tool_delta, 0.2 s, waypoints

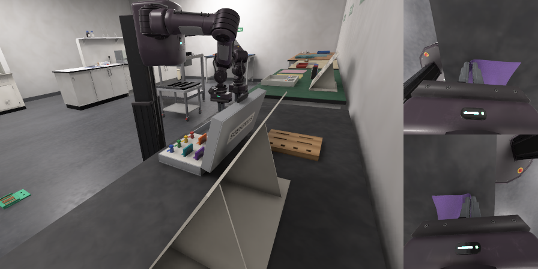R 92 371 1073, 0 100 0, -83 1 55, 2. L 216 371 1262, 0 100 0, 84 0 -55, 8. Base. Camera 388, -2 42 91, 100 5 0

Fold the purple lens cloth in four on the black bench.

R500500501500500500522 L500500500500500500516 B500500500
